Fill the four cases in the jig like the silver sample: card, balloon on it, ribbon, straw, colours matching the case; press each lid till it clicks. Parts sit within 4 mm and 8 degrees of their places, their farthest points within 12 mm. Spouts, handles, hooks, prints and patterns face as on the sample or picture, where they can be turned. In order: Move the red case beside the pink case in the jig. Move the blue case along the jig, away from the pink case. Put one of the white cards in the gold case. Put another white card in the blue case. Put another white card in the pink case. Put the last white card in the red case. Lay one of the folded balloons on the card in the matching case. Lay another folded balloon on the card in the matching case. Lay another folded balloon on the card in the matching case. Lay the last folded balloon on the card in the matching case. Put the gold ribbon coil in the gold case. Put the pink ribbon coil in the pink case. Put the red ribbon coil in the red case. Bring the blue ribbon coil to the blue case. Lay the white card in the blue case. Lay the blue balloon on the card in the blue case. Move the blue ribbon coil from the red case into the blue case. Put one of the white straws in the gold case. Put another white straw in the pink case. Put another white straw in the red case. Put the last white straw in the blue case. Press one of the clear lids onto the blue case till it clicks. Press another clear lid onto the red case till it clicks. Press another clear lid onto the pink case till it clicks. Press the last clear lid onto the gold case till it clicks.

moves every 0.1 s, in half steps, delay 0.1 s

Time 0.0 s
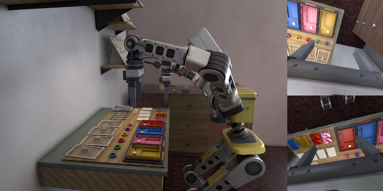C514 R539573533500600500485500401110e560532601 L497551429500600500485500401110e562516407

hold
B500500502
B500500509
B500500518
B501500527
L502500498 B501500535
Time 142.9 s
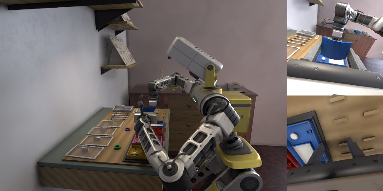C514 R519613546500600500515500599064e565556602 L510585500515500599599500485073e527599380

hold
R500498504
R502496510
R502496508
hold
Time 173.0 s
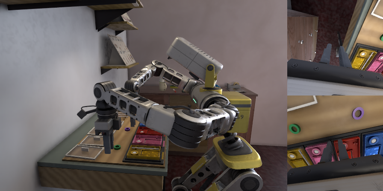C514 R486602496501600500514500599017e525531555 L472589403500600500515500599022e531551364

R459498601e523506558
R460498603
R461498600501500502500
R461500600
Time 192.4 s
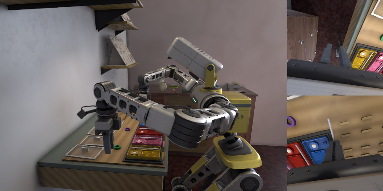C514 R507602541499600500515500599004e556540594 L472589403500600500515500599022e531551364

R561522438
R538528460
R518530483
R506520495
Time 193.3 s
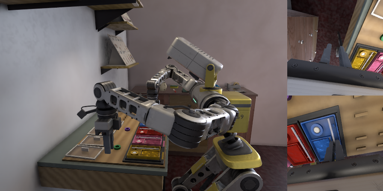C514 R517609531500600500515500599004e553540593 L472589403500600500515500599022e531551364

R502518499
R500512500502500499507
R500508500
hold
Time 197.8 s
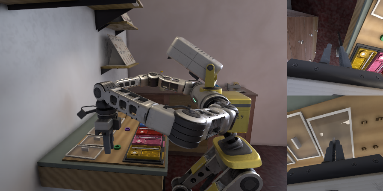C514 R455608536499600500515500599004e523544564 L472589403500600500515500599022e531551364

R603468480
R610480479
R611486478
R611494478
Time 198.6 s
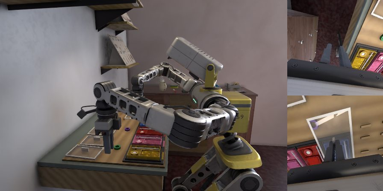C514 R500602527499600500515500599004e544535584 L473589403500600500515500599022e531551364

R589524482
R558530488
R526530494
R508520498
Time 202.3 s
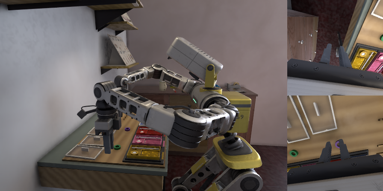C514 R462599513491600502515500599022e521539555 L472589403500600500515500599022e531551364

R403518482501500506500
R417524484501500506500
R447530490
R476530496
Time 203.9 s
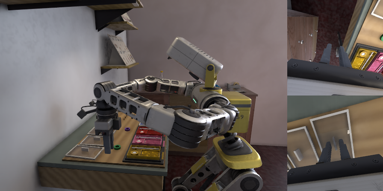C514 R442616508486599502514500599022e514554539 L472589403500600500515500599022e531551364

R502504499
hold
R500500500500500500478
hold
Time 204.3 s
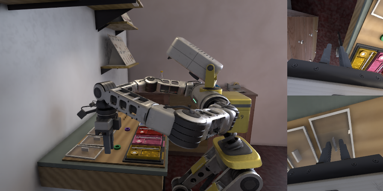C514 R442617508486599502514500599022e514554539 L472589403500600500515500599022e531551364

hold
hold
R500496500
R503480501
R510460498
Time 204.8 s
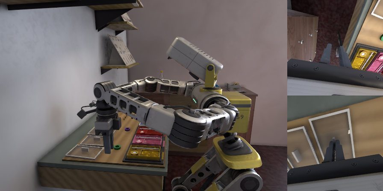C514 R442616508486599502514500599004e514553539 L472589403500600500515500599022e531551364

R540446492e518444538
R575444486
R600454486
R609470482
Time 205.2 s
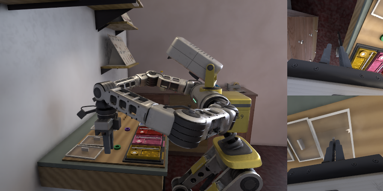C514 R453605506486599502514500599004e519540550 L472589403500600500515500599022e531551364

R613482482
R615488481
R615492481499502498500
R614498479e532464525
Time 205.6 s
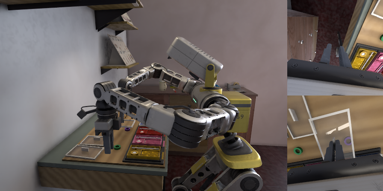C514 R477601502486599502514500599004e526532560 L472589403500600500515500599022e531551364

R614504479
R612508480
R605516483
R592522485
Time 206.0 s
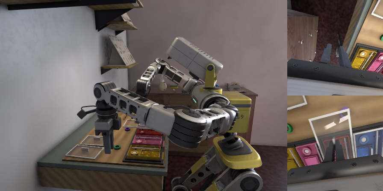C514 R500602498486599502515500599004e531526562 L472589403500600500515500599022e531551364

R561530489
R530530493
R508520498
R502508499
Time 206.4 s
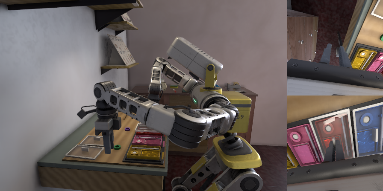C514 R511608497486599502515500599004e530527561 L472589403500600500515500599022e531551364

hold
hold
R501502502
R501506502
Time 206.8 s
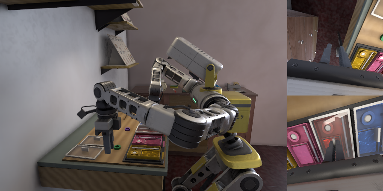C514 R511609497486599502515500599004e530527561 L472589403500600500515500599022e531551364

R499510503
R500512500
R500518500
R500522500
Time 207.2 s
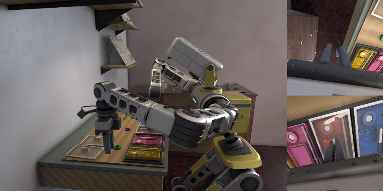C514 R511611497486599502515500599004e529528561 L473589403500600500515500599022e531551364

R500520500
hold
R500518500500500500500
hold
hold
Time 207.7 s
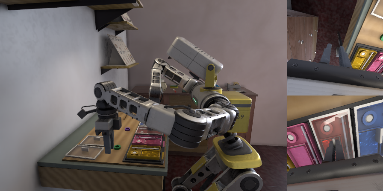C514 R511611497486599502515500599004e529528561 L473589403500600500515500599022e531551364

R500510500e499496494
R500502500500500500518
R500500500
hold
hold
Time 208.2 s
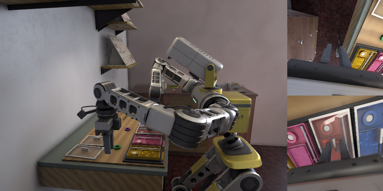C514 R511611497486599502515500599022e530527560 L472589403500600500515500599022e531551364

R500496500 L499500503
R500480500 L492502517501500502500
R501460502500500500540 L485506538502500504500
R506438517500500496540 L474508563501500506500e469488532
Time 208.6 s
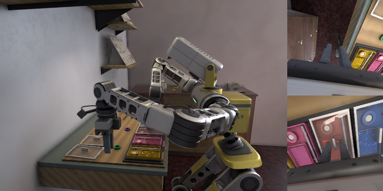C514 R512608497486599502515500599028e531525561 L471589405499600501515499599022e529551366

R513422536499500489536 L464510583502498508500
R520420557498500487500 L459510597502500508500
R525426568498500487500 L458514599502500508500
R527438571498500487500 L458514599502500508500
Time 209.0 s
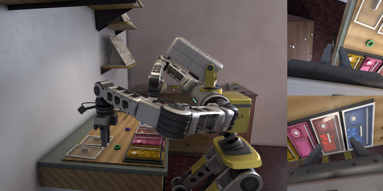C514 R515592506493600501515500599080e542524574 L464592423494600501515499599022e519549378

R526448565498500487500 L458514599502500508500
R519462551498498492500 L458514599501500506500
R514476533 L460514598502500508500
R506490517 L460518598502500508500
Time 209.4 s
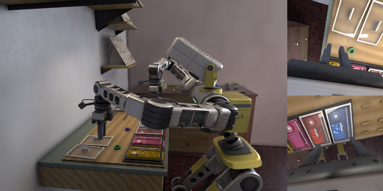C514 R520582518499600499514501599080e551526584 L455594444489599502514500599022e510549394

L459520597502500508500
R500500500 L458520597502500508500
R500500500 L459522597502500508500
L464526588500500509500
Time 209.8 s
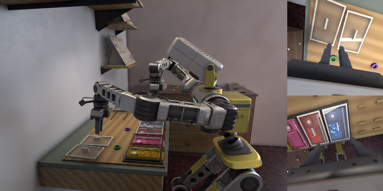C514 R520581519500600500514500599080e552526584 L447599465484599503514499599022e505552415

L469530574500500509500
L478532548
L488530521
L495520504
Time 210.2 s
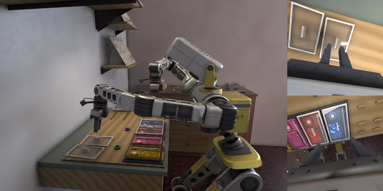C514 R520581519499600500514500599080e551526584 L441605479480598503514500599022e505556429

hold
hold
hold
L501514497
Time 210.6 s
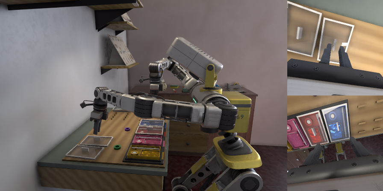C514 R520581519500600500514500599080e551526584 L441607479480598503514500599022e505556429

L501530497
L499540498
L498538501
L500528500
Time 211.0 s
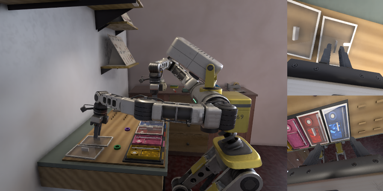C514 R520581519500600500514500599080e551526584 L441614479480598503514500599022e505559428

L500520500
L500510500
hold
hold
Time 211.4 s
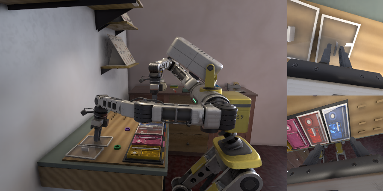C514 R520581519500600500514500599080e552526584 L441616479480598503514500599022e505561428

L500498500500500500478
hold
L500500500
hold
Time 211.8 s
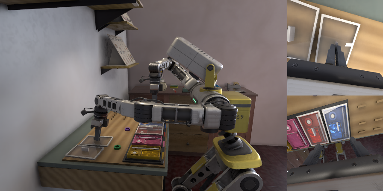C514 R520581519500600500514500599080e551526584 L441616479480598503514500599005e505561428

L502496499
L504480498
L511460499
L538448495
L568446490
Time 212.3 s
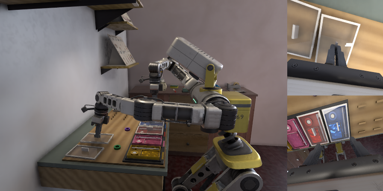C514 R520582519500600500514500599080e552526584 L444609478479598503514500599005e505557424

L592454485
L605468483e511466424
L610482484
L612490485
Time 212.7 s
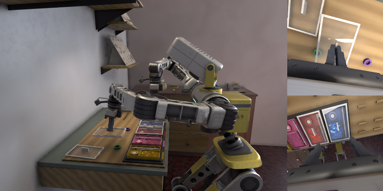C514 R520581519500600500514500599080e551526584 L465602475479598503514500599005e507550408

L612494485
L612498485
L612504485
L610510485
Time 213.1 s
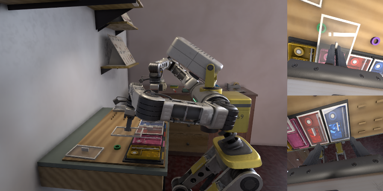C514 R520581519500600500514500599080e551526584 L489601472479598503514500599005e509547399

L601516485e508492481
L589522487
L558530492
L528532498
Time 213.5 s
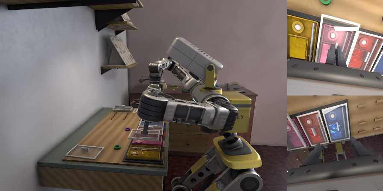C514 R520581519500600500514500599080e552526584 L507606469479598503514500599005e510547396

L509522500
hold
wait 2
L498502501
L498506501
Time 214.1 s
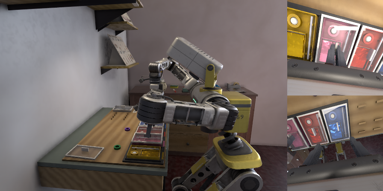C514 R520581519500600500514500599080e551526584 L508608469480598503514500599005e510548396

L500510500500502500500
L500514500
L500518500
L500522500
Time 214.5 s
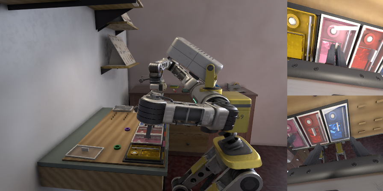C514 R520581519499600500514500599080e551526584 L508611469480598503515500599005e510550396

L500520500
hold
hold
hold
L500510500
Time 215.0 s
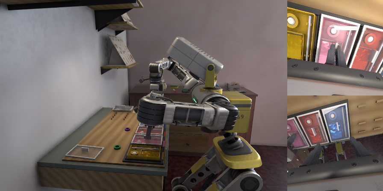C514 R520582519499600500514500599080e551526584 L508611469479598503515500599005e510550396

L500502500500500500518
L500500500
hold
hold
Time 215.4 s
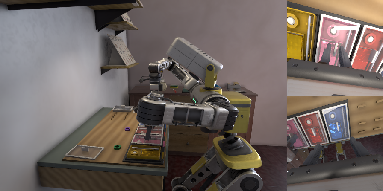C514 R520581519500600500514500599080e552526584 L508611469480598503515500599023e510550396

L500496500
L500480500
L493462499
L465456492
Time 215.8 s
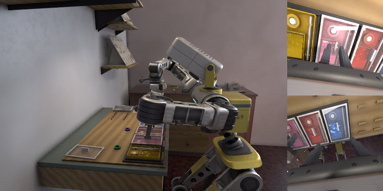C514 R520581519499600500514500599080e552526584 L507607469479598503515500599023e510548396

L432458483500502500500
L409470477
L398480475500504500500
L395490474e502506490
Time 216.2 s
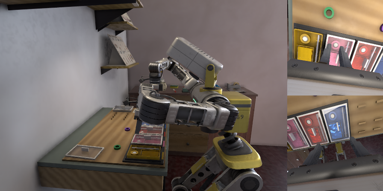C514 R520581519499600500514500599080e552526584 L490600465480598504517500599023e512548392

L395494474501502502500e499504498
L396498476501504502500e496506506
L396500476
L396502476500502500500
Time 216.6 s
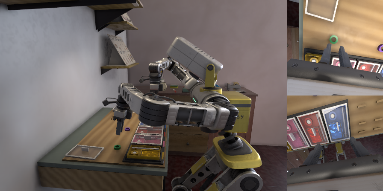C514 R520582519500600500514500599080e551526584 L467599460480598504519499598023e511549393

L393504475500502500500
L394508477501504502500
L397512478
L404518479499504503500
